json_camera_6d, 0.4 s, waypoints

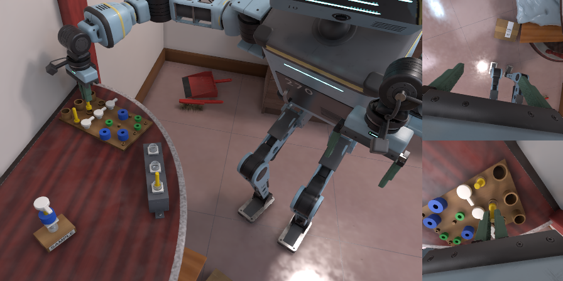R -417 -148 1126, -9 70 71, -74 -52 42, 9. L 305 53 707, -8 71 70, -77 -49 40, 110. Base. Camera 805, 9 -71 -70
{"right": {"position": [-0.417, -0.148, 1.126], "rotation": [-0.668, 0.482, -0.566, -0.738, -0.525, 0.425], "gripper": 0.009}, "left": {"position": [0.305, 0.053, 0.707], "rotation": [-0.630, 0.508, -0.587, -0.772, -0.492, 0.403], "gripper": 0.110}, "base": [0.000, 0.000, 0.000]}

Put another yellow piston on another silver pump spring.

{"right": {"position": [-0.363, -0.138, 1.065], "rotation": [-0.673, 0.484, -0.559, -0.734, -0.527, 0.428], "gripper": 0.006}, "left": {"position": [0.305, 0.053, 0.707], "rotation": [-0.630, 0.508, -0.587, -0.772, -0.493, 0.402], "gripper": 0.110}, "base": [0.000, 0.000, 0.000]}
